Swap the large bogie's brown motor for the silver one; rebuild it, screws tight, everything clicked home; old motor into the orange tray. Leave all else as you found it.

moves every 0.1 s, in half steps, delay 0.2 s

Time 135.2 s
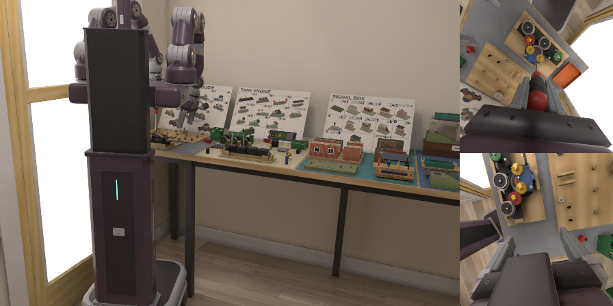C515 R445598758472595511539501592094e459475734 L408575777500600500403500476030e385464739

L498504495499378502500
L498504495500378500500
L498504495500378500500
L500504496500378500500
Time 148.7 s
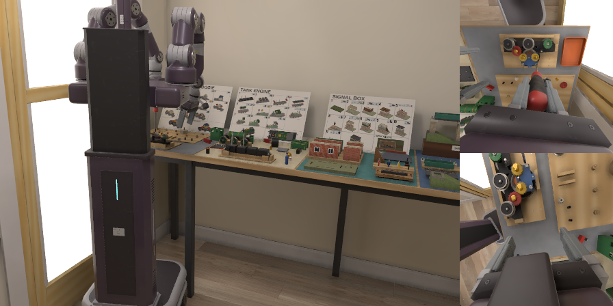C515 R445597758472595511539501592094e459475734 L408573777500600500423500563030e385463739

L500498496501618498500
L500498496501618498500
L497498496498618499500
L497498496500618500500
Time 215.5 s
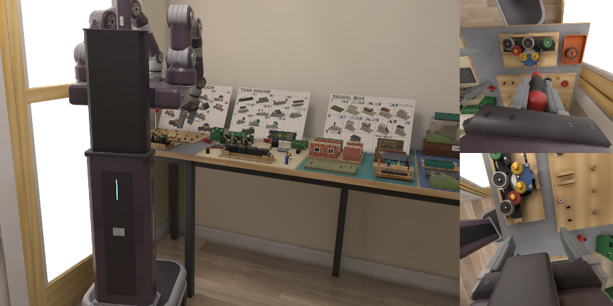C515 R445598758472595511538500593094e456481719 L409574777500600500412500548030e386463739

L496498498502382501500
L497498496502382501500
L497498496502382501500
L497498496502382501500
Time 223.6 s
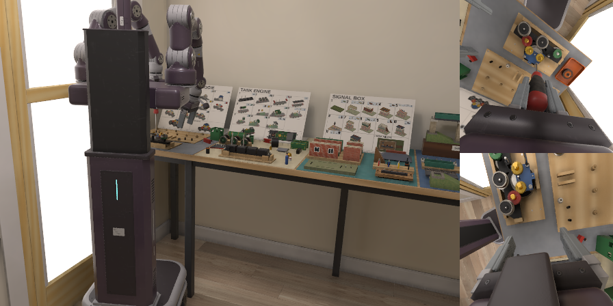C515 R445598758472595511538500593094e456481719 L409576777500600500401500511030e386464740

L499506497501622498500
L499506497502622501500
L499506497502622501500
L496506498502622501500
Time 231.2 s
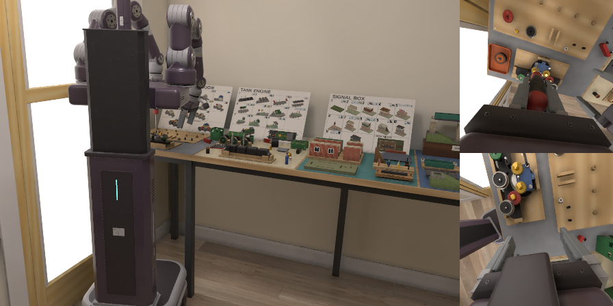C515 R445598758472595511538500593094e456481719 L408576776499600499596501471030e386465739

L501504498504480497500
L501504498504464497500
L501502498501472498500
L502498501
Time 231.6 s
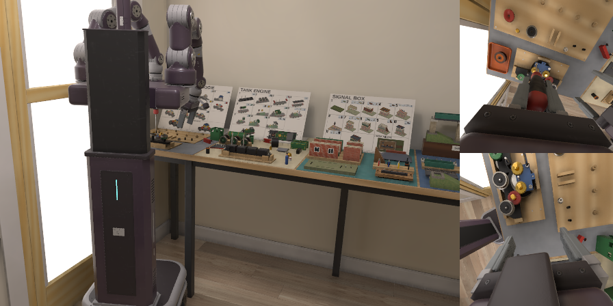C515 R445597758472595511538500593094e456481719 L408576776499600499598501478030e386465739

L500490500501498498500
L500484500501492498500
L501486498503450499500
L499494497502406501500
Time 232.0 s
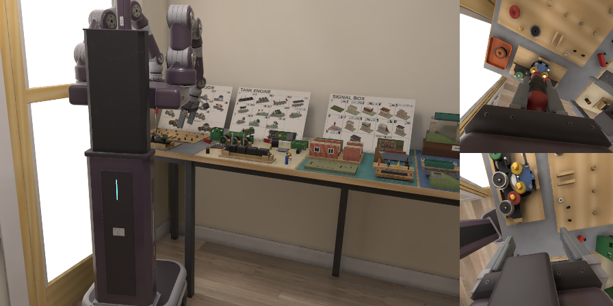C515 R445598758472595511538501593094e456481719 L409575776500600499599500487030e386464739

L501498498502386501500
L500498500500382500500
L500500500500380500500
L500498500500380500500
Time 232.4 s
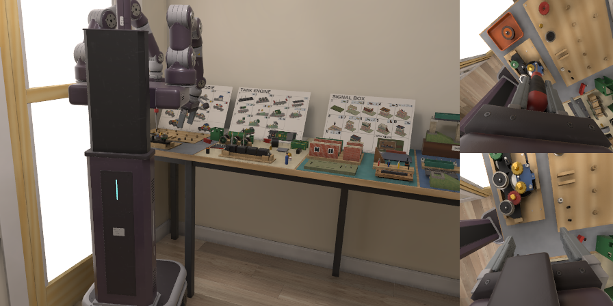C515 R445598758472595511538500593094e456481719 L409574776500600500586500551030e385463738

L500498500501380503500
L497498501501380503500
L497500501502380501500
L498500499500380500500
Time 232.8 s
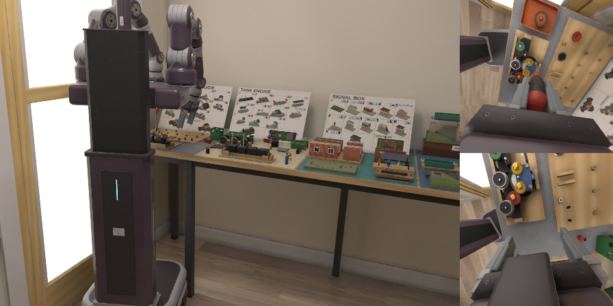C515 R445598758472595511538500593094e456481719 L409574777500600500515500599030e386463738

L496498498500380500500
L496498498500380500500
L496498498502380501500
L496498498502388501500
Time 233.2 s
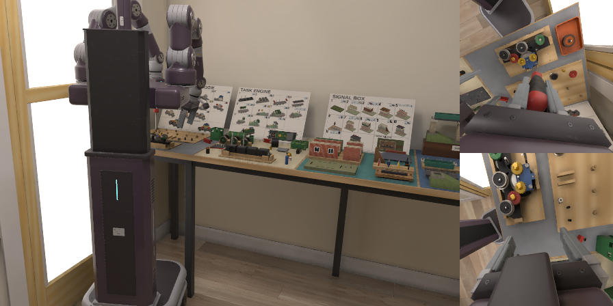C515 R445598758472595511538500593094e456481719 L409574777500600500433500575030e385464739

L498498499500428500500
L498498499500472500500
hold
hold
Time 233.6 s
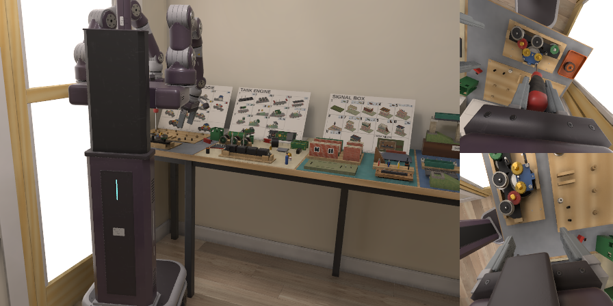C515 R445598758472595511538500593094e456481719 L409574777500600500402500519030e385464739

L499498497
hold
L499498497
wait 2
L500500496
L502502496
L502508496
L499514497500506500500
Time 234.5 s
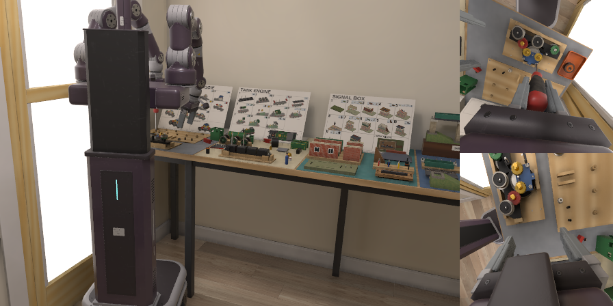C515 R445598758472595511538500593094e456481719 L409574777499600500402499519030e386464739

L499510497500544500500
L498504495499586497500
L498504495499608497500
L500504496498614499500
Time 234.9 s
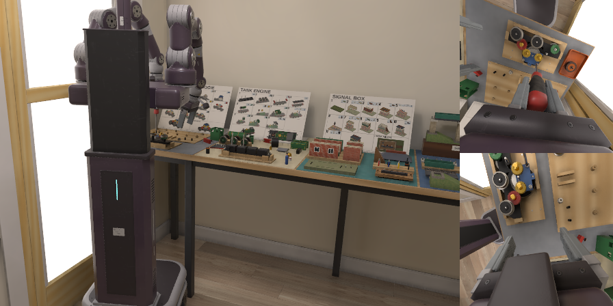C515 R445597758472595511538500593094e456481719 L409576777499600500405499531030e386465739

L500504496500614500500
L501504494500614500500
L498504495498614499500
L498504495498614499500
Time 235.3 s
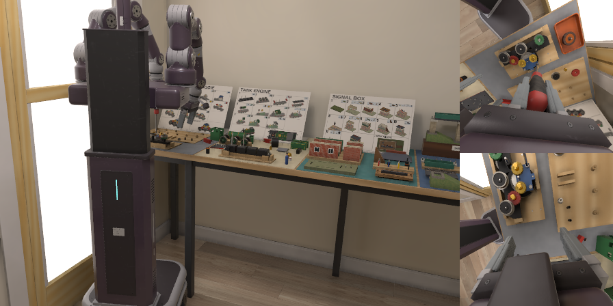C515 R445598758472595511538500593094e456481719 L409576776500600500456500590030e386464739

L498504495499614497500
L498504495499606497500
L500504496499568497500
hold
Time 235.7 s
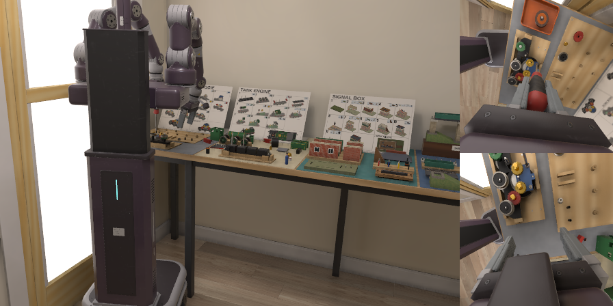C515 R445598758472595511538500593094e456481719 L409576776500600500536500593030e386464739

hold
hold
L499504497499546497500
L499504497499590497500
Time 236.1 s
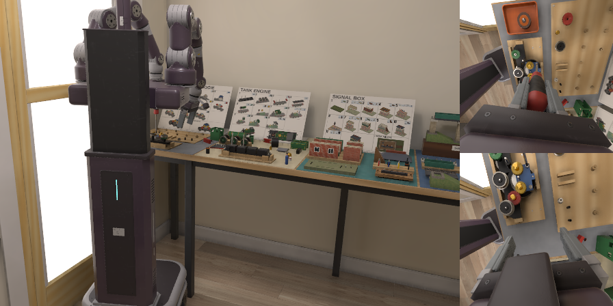C515 R445598758472595511538500593094e456481719 L409576776500600500562500578030e386464739

L497504496499608497500
L498504495499610497500
L499504497499612497500
L499504497499606497500
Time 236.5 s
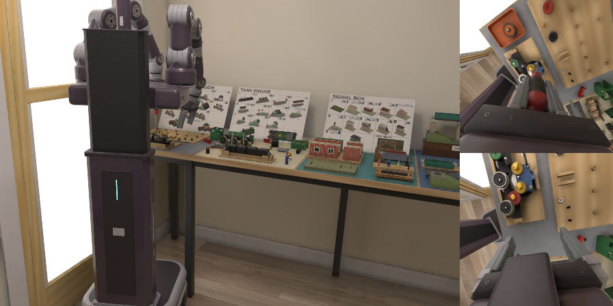C515 R445598758472595511538500593094e456481719 L409576776500600500592500539030e386464739

L499504497499568497500
L500504496501528498500
hold
hold
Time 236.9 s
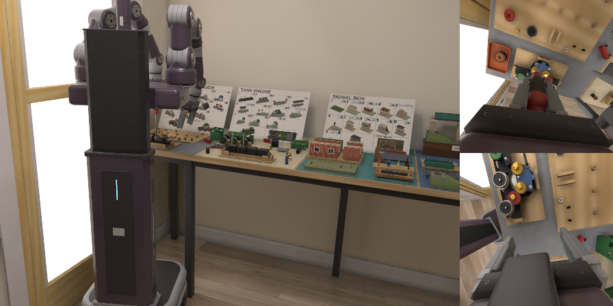C515 R445598758472595511538500593094e456481719 L408576776500600500596500473030e386464739

L501504498499484497500
L501502498499468497500
L501500498499474497500
L500498496501488498500
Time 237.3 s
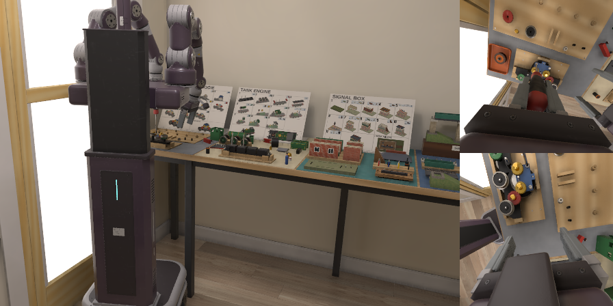C515 R445598758472595511538500593094e456481719 L409576775499600500597501475030e386464739

L500490496
L501484498501492498500
L501486498498458499500
L499494497500420500500
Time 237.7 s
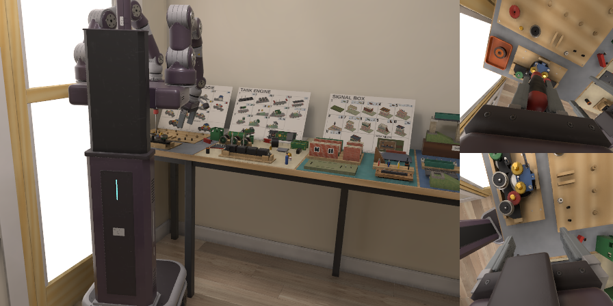C515 R445598758472595511538500593094e456481719 L409576775500600500599500487030e386464738

L500498500500402500500
L500498500500398500500
L500500500499398502500
L500500500501398503500
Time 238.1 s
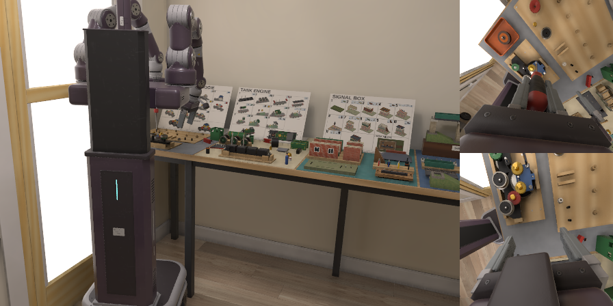C515 R445598758472595511538500593094e456481719 L409574775501600500594499534030e385463738

L501498498502396501500
L499498497502404501500
L498498499500440500500
L498498499500478500500
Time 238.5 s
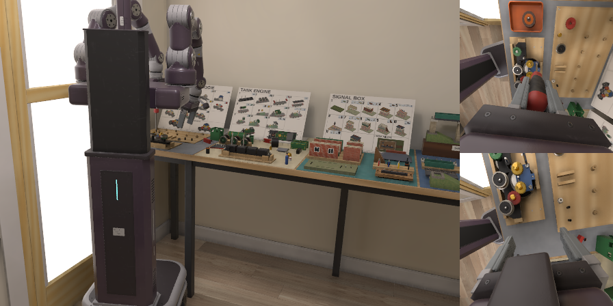C515 R445598758472595511538500593094e456481719 L409574776500600500545500590030e386463738

L498498499500496500500
L499498497
L499500497
L501508498
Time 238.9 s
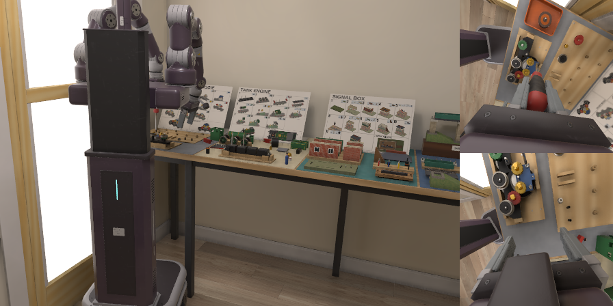C515 R445598758472595511538500593094e456481719 L409574776500600500519500598030e386463738

L500516500500506500500
L498512499500538500500
L496504496500574500500
L494504495501594498500
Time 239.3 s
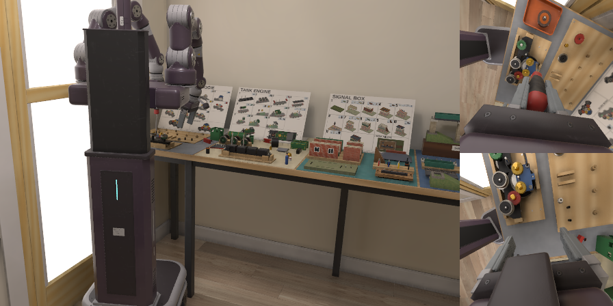C515 R445597758472595511538500593094e456481719 L409576776500600500523500597030e386465739

L495504497500602500500
L495504497500602500500
L495504497500602500500
L495504497500602500500
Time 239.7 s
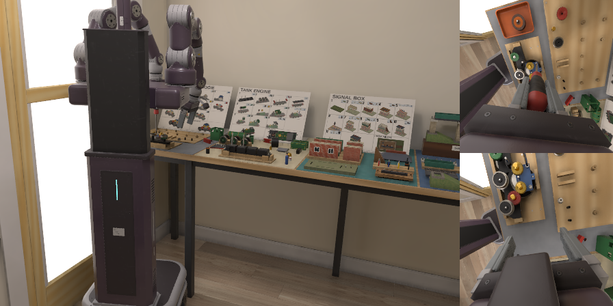C515 R445598758472595511538500593094e456481719 L409576776500600500578500563030e386464739

L496504498500596500500
L496504498501564498500
hold
hold
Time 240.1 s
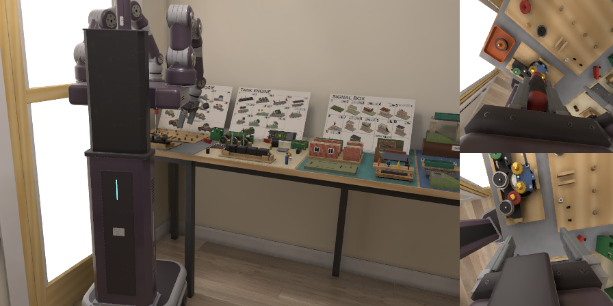C515 R445598758472595511538500593094e456481719 L408576776500600499600500502030e386464739

hold
hold
hold
L499504497500508500500
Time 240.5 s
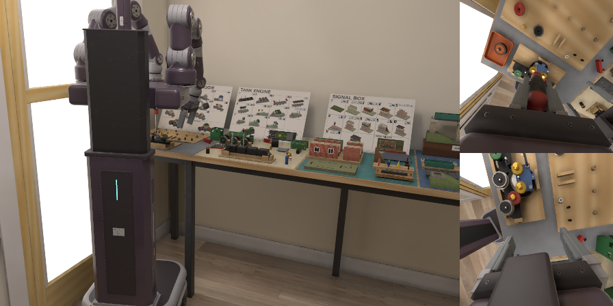C515 R445598758472595511538500593094e456481719 L408576776500600500600500497030e385464739

L499504497500532500500
L499504497500554500500
L497504496501546498500
L497504496501524498500
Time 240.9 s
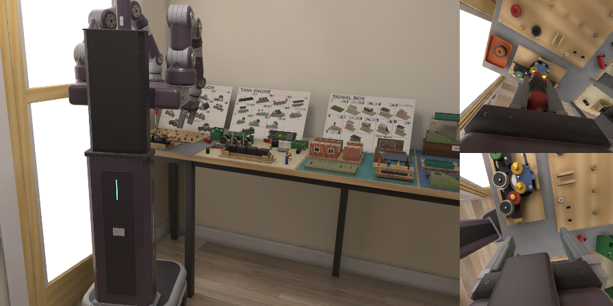C515 R445598758472595511538500593094e456481719 L408576776500600499599500485030e386464739

hold
hold
hold
hold
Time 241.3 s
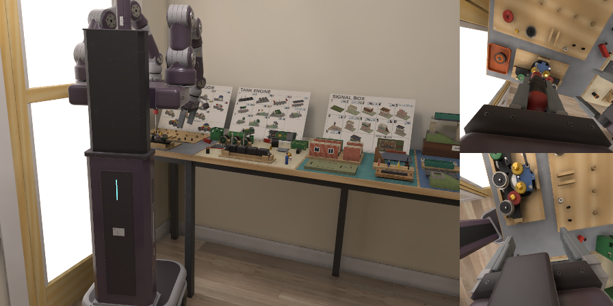C515 R445598758472595511538500593094e456481719 L408576776500600500596500473030e385464739

hold
L499504497500488500500
L499504497500472500500
L499502497500474500500
L499498497
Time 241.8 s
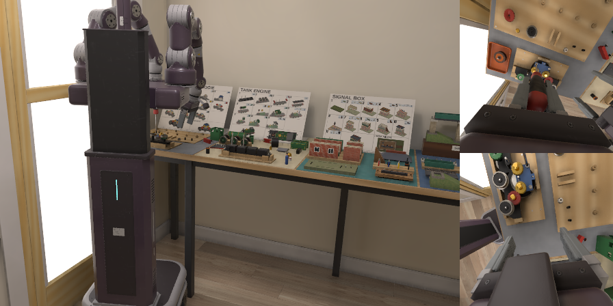C515 R445598758472595511538500593094e456481719 L408576776500600500598500478030e386464739

L499492497
L499484497500492500500
L499482497500452500500
L501486498500408500500
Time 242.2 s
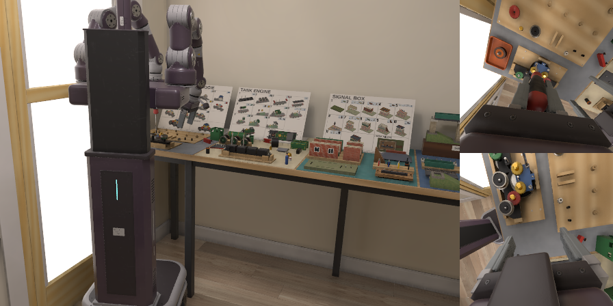C515 R445598758472595511538501593094e456481719 L408575776500600500599500487030e386464739

L504492497502386501500
L508496497502384501500
L511498496500384500500
L509498496500384500500
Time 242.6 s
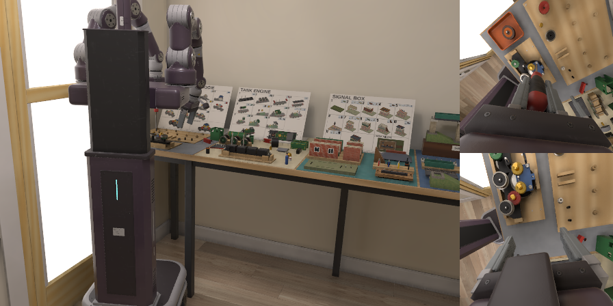C515 R445598758472595511538500593094e456481719 L409573775500600500586500550030e385462738

L509498496502384501500
L508498497502382501500
L508498497500382500500
L506498496500384500500
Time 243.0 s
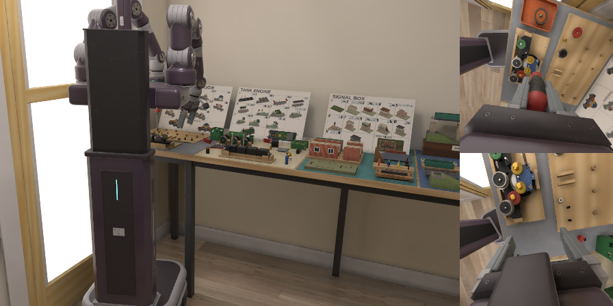C515 R445598758472595511538500593094e456481719 L411573775500600501519499598030e386463737

L506498496500384500500
L505498494500384500500
L505498494500382500500
L505498494500382500500
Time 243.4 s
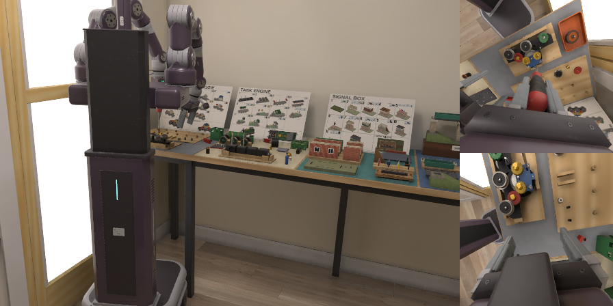C515 R445598758472595511538500593094e456481719 L413573775500600501438500578030e387463737

L506498496500384500500
L505498494500384500500
L505498494500382500500
L505498494502382501500
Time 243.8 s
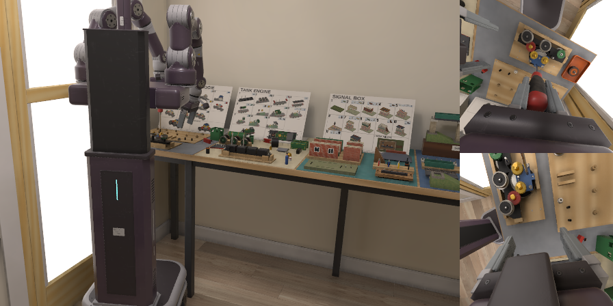C515 R445598758472595511538500593094e456481719 L415573774500600500400500505030e388463737

L505498494502382501500
L506498492500384500500
L506498492500384500500
L508498493502384501500
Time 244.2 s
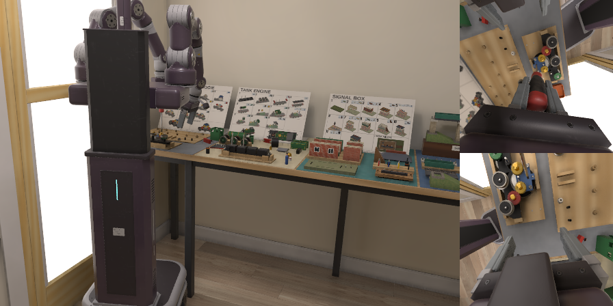C515 R445598758472595511538500593094e456481719 L416573773500600500432500427030e389463736

L508498493502382501500
L508498493500382500500
L508498493500382500500
L508498493502392501500
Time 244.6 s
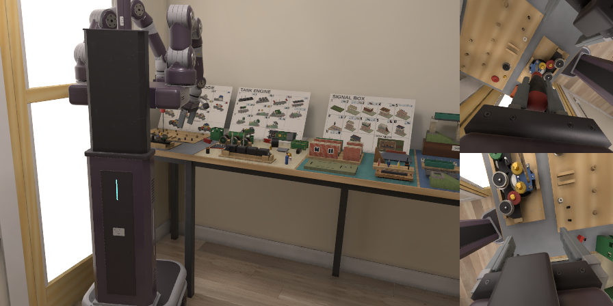C515 R445598758472595511538500593094e456481719 L418573772500600500510500401030e390463735

L505498494502432501500
L502498496500474500500
hold
hold
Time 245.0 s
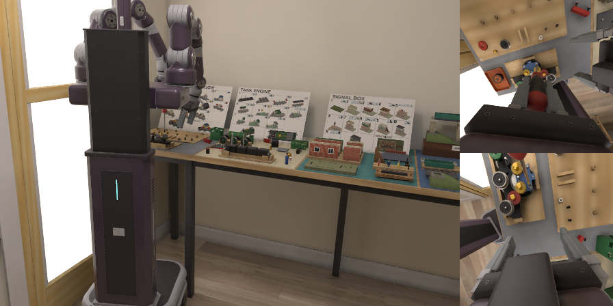C515 R445598758472595511538500593094e456481719 L420573771500600500566500425030e391464735

L496508498500510500500
L496516500500526500500
L496512500500564500500
L497504501500600500500
